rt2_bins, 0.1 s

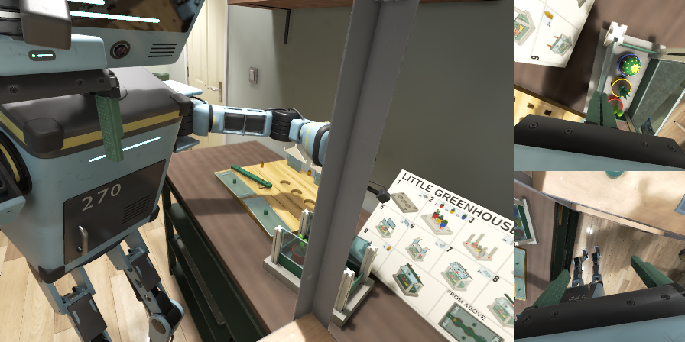R 367 -228 467, 0 0 -100, 0 -100 0, 110. L 567 297 145, 0 0 -100, -25 -97 0, 2. Base. Camera 657 -350 600, -43 79 -44, 86 50 7

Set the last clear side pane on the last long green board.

0 128 128 128 128 128 128 0 128 128 128 128 129 128 226 128 128 128
